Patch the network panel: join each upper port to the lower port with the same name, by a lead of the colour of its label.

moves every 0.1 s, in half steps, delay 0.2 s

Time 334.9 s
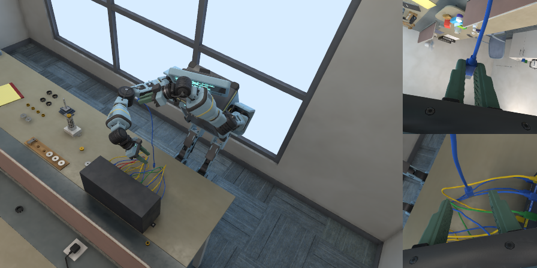C547 R469834507569572495492500400050e429795587 L460730507414550507492500400013e562757509

B500509500
B500507500
B500505500
B500503500
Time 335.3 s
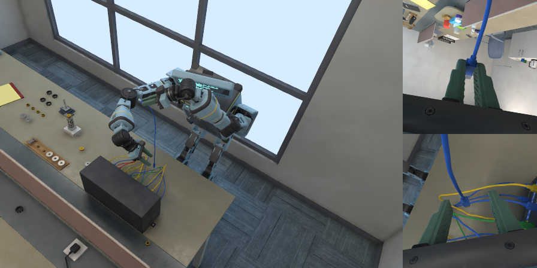C547 R473834504569572495492500400050e432795585 L464730505414550507492500400013e565757507

hold
hold
hold
hold
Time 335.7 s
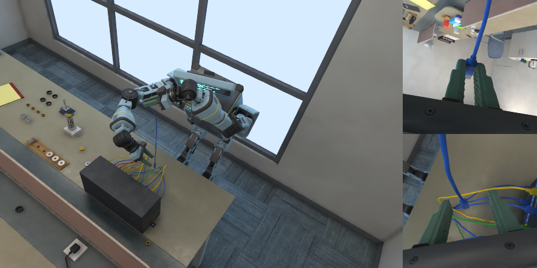C547 R473834504569572495492500400050e433795584 L465730504414550507492500400013e566757506

hold
hold
hold
hold
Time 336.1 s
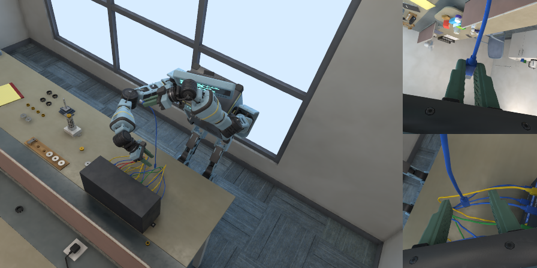C547 R473834504569572495492500400050e433795584 L465730504414550507492500400013e566757506

hold
hold
hold
hold
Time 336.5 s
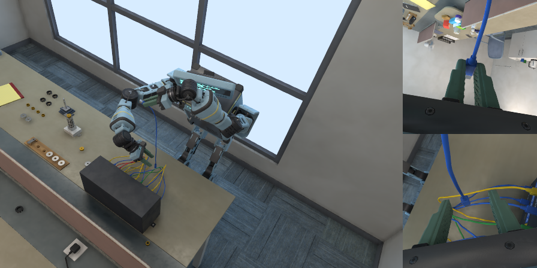C547 R473834504569572495492500400050e433795584 L465730504414550507492500400013e566757506

hold
hold
R505524510502496510500
R509546517505490518500
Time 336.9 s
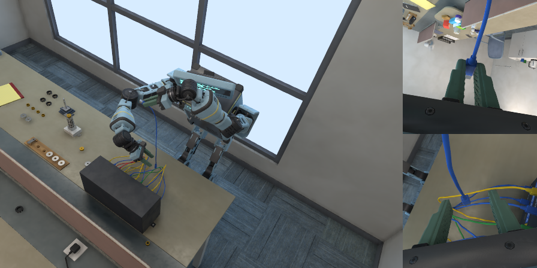C547 R473834504569572495492500400050e433795584 L465730504414550507492500400013e566757506

R516554515505488521500
R520548510505490521500
R514530505
R504508501
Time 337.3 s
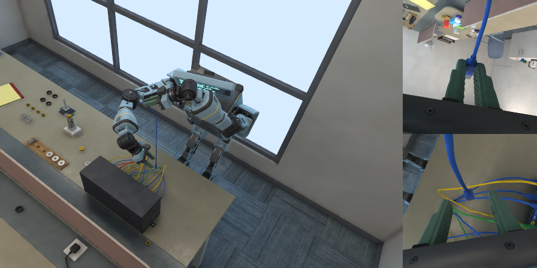C547 R476843507560580502499503400050e434796582 L465730504414550507492500400013e566757506

R499502501499500501500
R500500500499500501460
R500498500500500500460
R500498500500500500460
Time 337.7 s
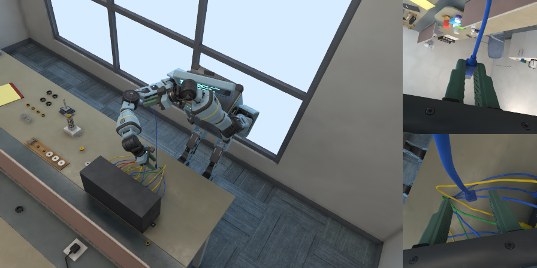C547 R477846507556583503500503400049e434796582 L464730504414550507492500400013e566757506

hold
hold
hold
R500498500501498501500 L503504497
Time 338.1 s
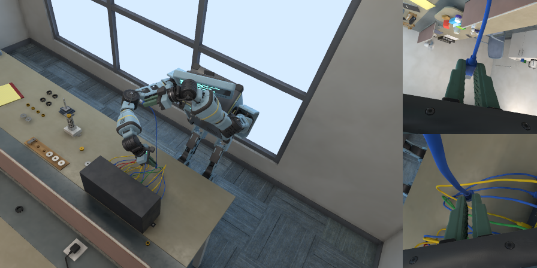C547 R477845507556583503500503400007e434796582 L465730504414550507492500400013e566757506

R499486499500494508500 L516520488500494497500
R497470500498488517500e517462491 L531538477500486492500
R497456500498482523500e525450485 L548554468499482489500
R497446500497480527500 L558566463501482487500
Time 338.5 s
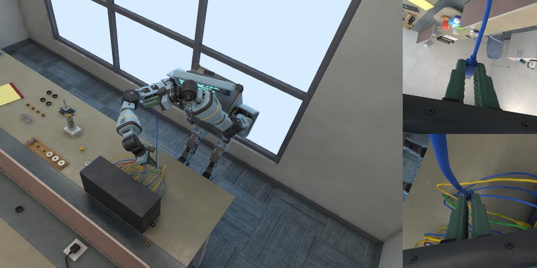C547 R477843507552585504503503400007e436792581 L467733503415552504495500400013e570758502

R496440499496480529500 L564574456501480487500
R496436499496480529500 L566578454501478487500
R496434499494480530500 L567580456502478486500e571528470
R497434497493478529500 L570582455504478487500e572528474
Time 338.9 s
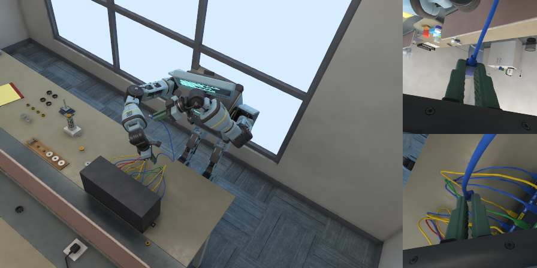C547 R476831507533594508517503402007e443780578 L480747494420559491511499401013e585765493

R504438496491478527500 L570580455504478487500e568528478
R511454494490478529500 L568580454505478486500
R511500494489478527500 L567580456505478486500
R505546494487480526500e506492500 L566582457505478486500
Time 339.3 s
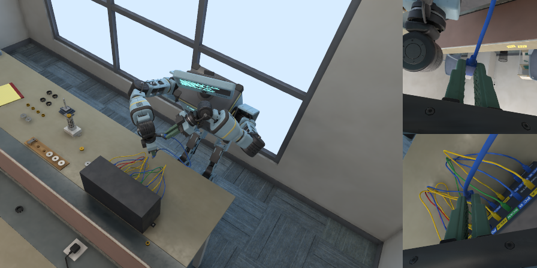C547 R477817507510599506533502406007e450769577 L495765484428567479528500404013e600772488

R500566494487480526500e500498503 L563584460504478487500
R500566494486478525500e497504500 L559590464505478488500
R500566494484478523500e497504500 L554594468508478488500
R498564496484478523500 L547598472508478488500
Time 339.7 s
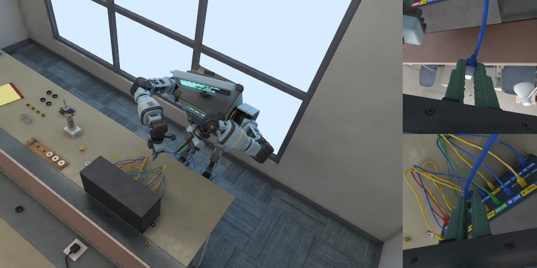C547 R477827505489599496547502412007e451769577 L509784474440574470544500410013e612780486

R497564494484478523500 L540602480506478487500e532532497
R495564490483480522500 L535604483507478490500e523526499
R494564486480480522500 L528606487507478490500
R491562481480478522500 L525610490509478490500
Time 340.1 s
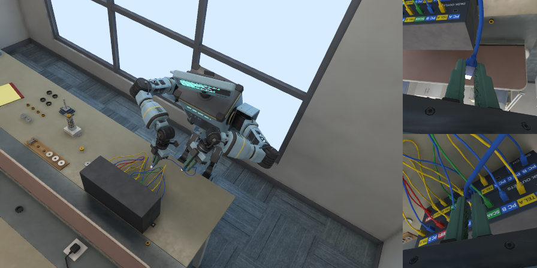C547 R477841504473594481561501420007e451770576 L519806469452580465558500419013e619787485

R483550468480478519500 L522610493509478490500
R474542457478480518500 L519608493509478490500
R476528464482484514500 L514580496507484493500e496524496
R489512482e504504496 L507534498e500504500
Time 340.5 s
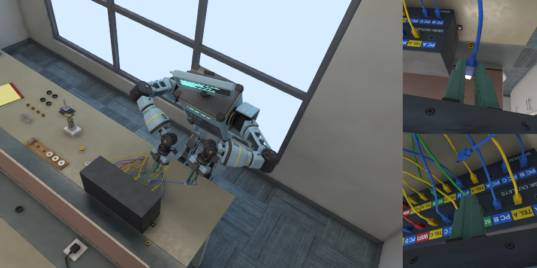C547 R474854498463584462572501431000e451775573 L524831467464586463571500430013e620796484

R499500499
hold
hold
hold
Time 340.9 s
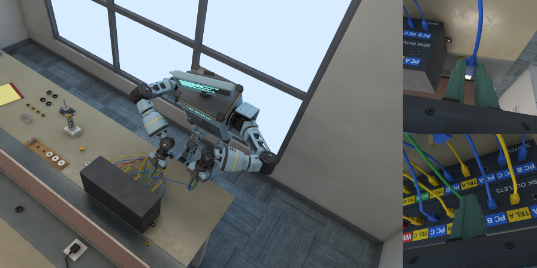C547 R471856494461580455576500435000e452775573 L526838466468587463575500434013e620796484

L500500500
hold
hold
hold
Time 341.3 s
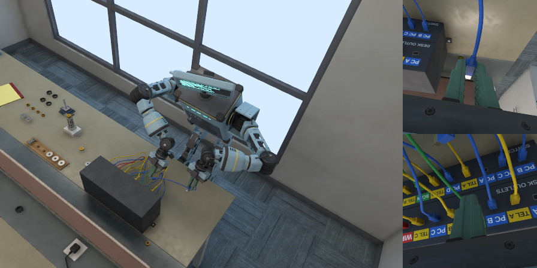C547 R471856494461580455576500434000e451775573 L526838466468587464575500434013e620796484

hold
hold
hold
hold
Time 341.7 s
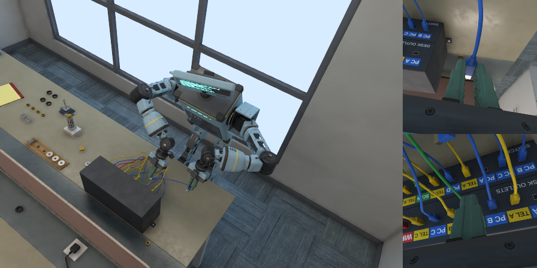C547 R471856494461580455576500434000e451775573 L526838466468587464575500434013e620796484

R500498503505506494540 L499476499497506503500
R502494507514512488540 L497448500496512504500
R501490511518516484540 L497426500495516506500
R499488513519518482531 L496412499493516507500
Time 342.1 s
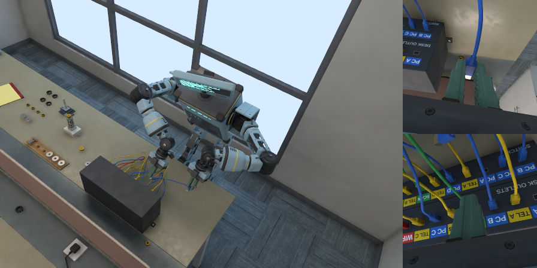C547 R471856495462583459573500432012e451776573 L526834466466587464573500431013e621795484

R501486511519520479500 L496404499492518509500e513466509
R502484513520520478500 L496398499492520509500
R504484514519520476500 L496394502492520509500
R505484512517520475500 L496396502493520510500
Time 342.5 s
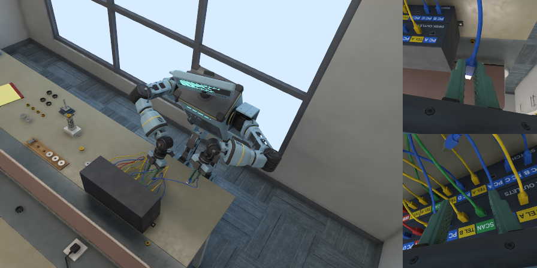C547 R472853498471593476563500423050e450777573 L525815466456582464563500422013e624789486

R505484512516520477500 L494396500493518510500
R505484512514520475500 L494394500495518509500e493466507
R508484512516520474500 L496394502495520509500
R509482511514520472500 L494396503493520510500
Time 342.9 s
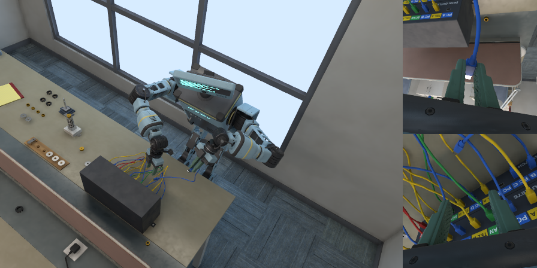C547 R473849501487599492551500414050e448780574 L524791466445577468550500414013e623782487

R512482511513520474500e494504503 L489396506495518512500
R513484509510520474500e493506502 L484396512495518512500
R516484509510520474500 L474400523496520510500
R519486509510520471500 L465406530496520510500
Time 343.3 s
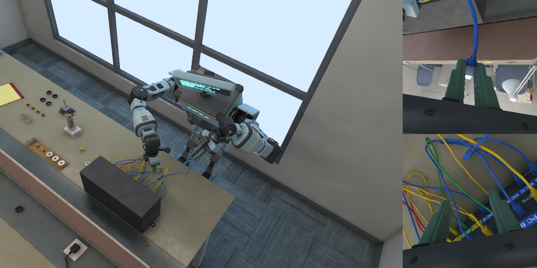C547 R475845503507600503537500407050e446782574 L522768468435571474537500407013e618775489

R522488506508520470500 L452414541496518513500e454458512
R526492504507520471500 L443426548496518513500e450460514
R527496503507520471500 L434442559498520511500e445470513
R527500500506520470500 L428458565498520511500e445478510
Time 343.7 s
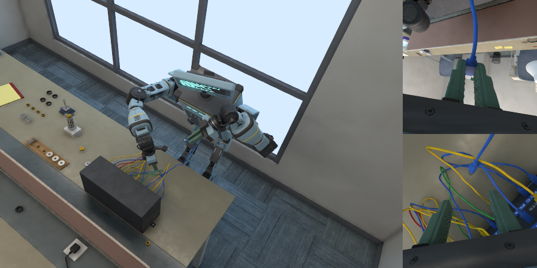C547 R480842505530595507523500403050e443786576 L514748476426565483523500403013e607766491

R527502497503520470500 L424472569499518513500e448486507
R527502497501520472500 L423484570499520513500e449494505
R527504497501518472500 L426494567501520511500e452500505
R524504497500518473500 L434496561501518511500
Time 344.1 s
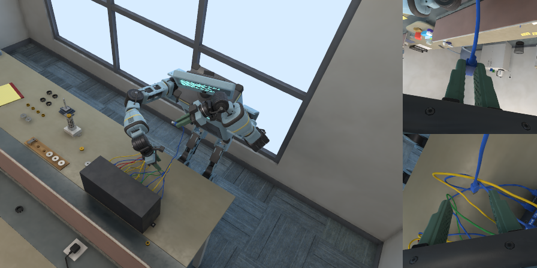C547 R486842504551586504507500400050e439792578 L497739490419558494508500400013e595763493

R518502498499516475500 L446498551499516510500
R513500498499514477500 L459500539500514508500
R510500498 L478500521
R504500498500502497500 L495498506
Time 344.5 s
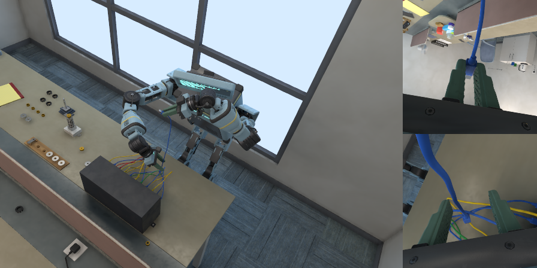C547 R490843504567574496495500400050e435799581 L484739503414551505494500400013e586764494

hold
hold
hold
hold
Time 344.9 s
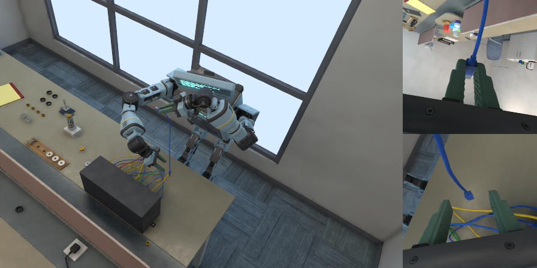C547 R491842504569572495492500400050e434799582 L482738504414550507492500400013e585764494

hold
hold
hold
hold
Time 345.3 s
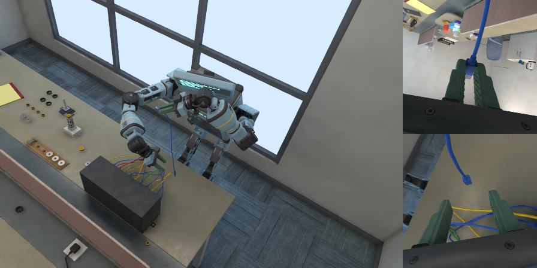C547 R491842504569572495492500400050e434799582 L482739504414550507492500400013e585764494

hold
hold
hold
hold
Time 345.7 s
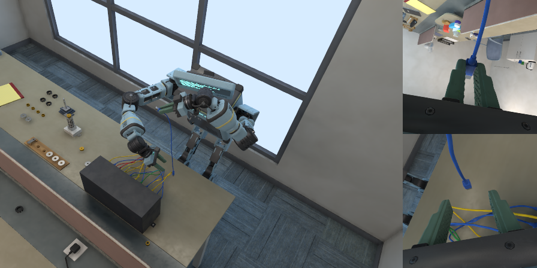C547 R491842504569572495492500400050e434799582 L482739504414550507492500400013e585764494

hold
hold
hold
hold
